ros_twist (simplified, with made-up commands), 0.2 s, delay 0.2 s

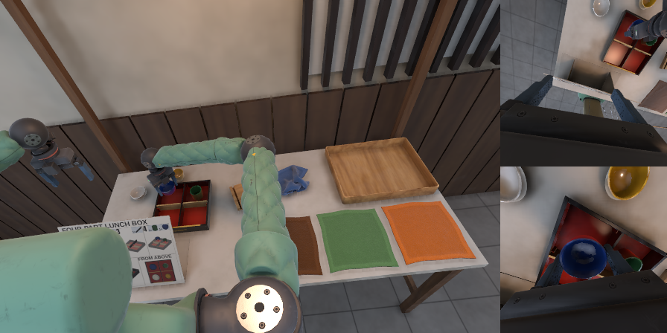R 828 114 893, -1 0 -100, 55 -84 0, 73. L 655 323 1230, 0 0 -100, 0 -100 0, 110. Base. Camera -28 -251 1878, 67 -3 -74, -16 -98 -10

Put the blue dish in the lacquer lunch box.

right_twist: {linear: {x: 0.004, y: -0.006, z: -0.062}, angular: {x: 0.00, y: 0.00, z: 0.00}}
right_gripper: {position: 0.069}
left_twist: {linear: {x: 0.000, y: -0.005, z: 0.001}, angular: {x: 0.00, y: 0.00, z: 0.00}}
left_gripper: {position: 0.110}
cmd_vel: {linear: {x: 0.000, y: 0.000}, angular: {z: 0.00}}
